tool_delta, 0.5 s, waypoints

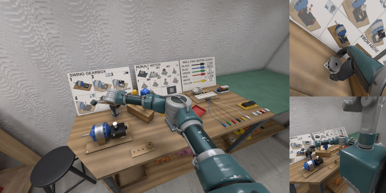R -212 493 497, 0 100 0, -32 0 95, 74, tips 15 3 125, 24 92 126, 6 91 125, -10 41 66, -22 39 59. Base. Head -9 36. Camera 1362, 0 59 81, 100 0 0

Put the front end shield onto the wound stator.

R500500506500500500490t500507500i500493500m500494500l500500500 B500500500
